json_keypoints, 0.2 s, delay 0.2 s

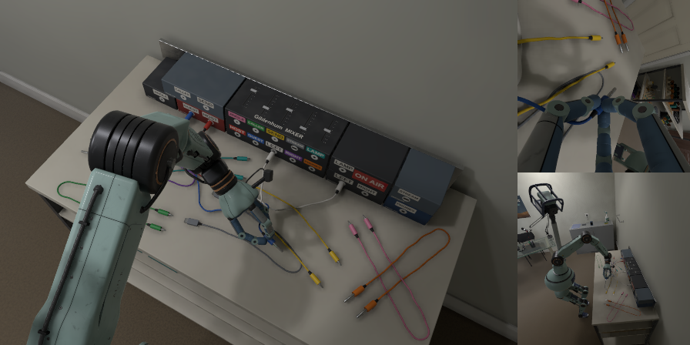R 445 -84 76, -15 -79 -59, -91 -13 40, 6, tips 0 -13 146, 4 3 143, -13 8 146. Base. Camera 70 -257 1046, 45 24 -86, 50 -87 2
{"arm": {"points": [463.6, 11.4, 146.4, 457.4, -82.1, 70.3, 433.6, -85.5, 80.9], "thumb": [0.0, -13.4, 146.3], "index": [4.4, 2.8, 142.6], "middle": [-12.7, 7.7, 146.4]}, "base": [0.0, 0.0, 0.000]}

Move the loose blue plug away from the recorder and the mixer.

{"arm": {"points": [432.1, -0.1, 137.0, 395.8, -86.8, 61.7, 377.7, -84.1, 69.9], "thumb": [0.0, -7.8, 143.4], "index": [4.1, 1.9, 142.8], "middle": [-5.9, 1.2, 142.5]}}
